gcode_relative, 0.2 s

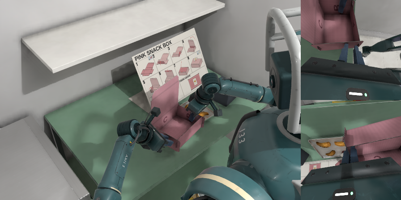R 439 -219 913, 26 3 -97, -6 100 1, 2. L 411 -31 944, -15 -71 -68, -98 21 -1, 18. Base. Camera -37 512 1727, 54 -55 -64, -71 -70 0

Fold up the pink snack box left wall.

T1 G91 G1 X23.3 Y30.9 Z-8.3 A-0.3 B0.1 C7.7 S0.0
T2 G91 G1 X-16.3 Y38.3 Z6.6 A-1.4 B0.6 C0.6 S26.0
